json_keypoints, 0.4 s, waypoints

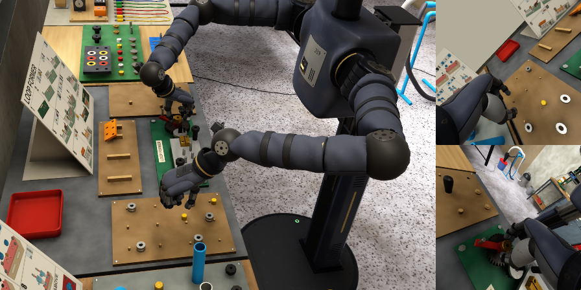R 489 -122 52, 0 1 -100, -89 -46 0, 31, tips 15 24 124, 23 70 125, 6 70 125, -10 40 66, -21 39 60. L 555 333 111, -1 0 -100, -98 19 1, 19, tips 15 -23 124, 15 -71 126, 6 -44 74, -10 -41 66, -22 -39 60. Base. Camera 685 1109 890, -21 -77 -60, -97 21 8
{"right": {"points": [489.0, -122.9, 171.7, 511.3, -110.4, 51.7, 466.0, -133.8, 51.7], "thumb": [14.8, 23.9, 124.2], "index": [23.4, 69.8, 125.0], "middle": [6.2, 69.9, 124.7], "ring": [-9.9, 39.9, 66.3], "little": [-21.5, 38.7, 59.9]}, "left": {"points": [555.7, 332.5, 231.2, 535.7, 336.7, 111.3, 574.3, 329.3, 111.1], "thumb": [15.2, -22.8, 124.0], "index": [15.2, -70.6, 125.6], "middle": [6.3, -43.5, 74.3], "ring": [-9.7, -40.5, 66.2], "little": [-21.5, -39.3, 59.7]}, "base": [0.0, 0.0, 0.000]}

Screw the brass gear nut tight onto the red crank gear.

{"right": {"points": [489.3, -124.1, 172.7, 508.1, -113.7, 52.8, 469.9, -133.3, 52.7], "thumb": [14.8, 27.9, 124.2], "index": [23.4, 65.8, 125.0], "middle": [6.2, 65.9, 124.7], "little": [-21.6, 39.7, 58.4]}, "left": {"points": [555.6, 333.8, 231.2, 535.9, 337.7, 111.3, 574.3, 330.1, 111.1], "thumb": [15.3, -22.6, 124.0], "index": [15.3, -70.7, 125.3], "middle": [6.2, -43.6, 74.0], "ring": [-9.8, -40.1, 66.0], "little": [-21.4, -38.8, 59.7]}, "base": [0.0, 0.0, 0.001]}
